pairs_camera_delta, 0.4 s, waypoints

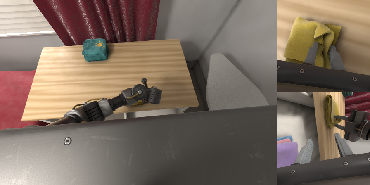R 68 186 694, -30 -62 72, -17 -71 -69, 53. L 11 17 793, -30 -1 95, 95 -3 30, 28. Base. Camera 1616, 0 -40 -91

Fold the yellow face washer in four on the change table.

R: position x=+0 y=+0 z=+0 | L: position x=+7 y=-1 z=+0 rotation rx=+0.6 ry=+6.5 rz=-1.2 grip=+13 | base forward=+0 left=+0 turn_left=+0.0
